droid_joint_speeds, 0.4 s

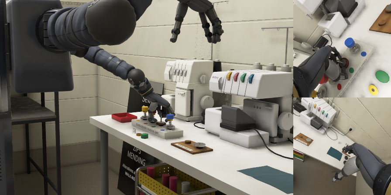R joints 90 91 -50 129 92 -92 39, 380 -362 1138, 0 0 -100, 100 0 0, 96, tips 15 -12 123, 21 106 124, 4 106 125, -13 107 122, -28 104 102. L joints 77 48 -105 100 43 -42 58, 565 182 782, 0 0 -100, -95 32 0, 20, tips 17 -22 106, 17 -71 108, 6 -43 74, -10 -40 66, -21 -39 60. Torso joints 657. Base. Camera -169 -1252 1134, 42 90 -15, 91 -42 1

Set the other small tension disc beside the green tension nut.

[0.00, 0.00, 0.00, 0.00, 0.00, 0.00, 0.00, 0.00, 0.000, 0.000, 0.000, 0.000, 0.000, 0.000, 0.000, 0.000, 0.000, 0.000, 0.000, 0.000, 0.000, 0.000, 0.000, -0.02, -0.01, 0.00, -0.01, -0.02, 0.01, 0.01, 0.84, 0.000, -0.014, -0.004, 0.001, 0.011, -0.005, 0.000, 0.000, -0.003, 0.000, 0.000, 0.000, 0.000, 0.000, 0.000, 0.000, 0.000, 0.000, 0.000]
